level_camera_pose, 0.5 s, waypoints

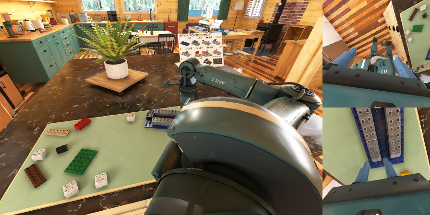R 101 385 492, 0 100 0, 12 0 99, 41. L -326 -30 -110, 0 100 0, 44 0 90, 110. Base. Head -64 35. Camera 457, 0 57 82, 100 0 0
R525596373500600500512500599041 L418493223500600500544500590110 B500500500 E500500

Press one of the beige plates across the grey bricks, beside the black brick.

L418493222 B536532500
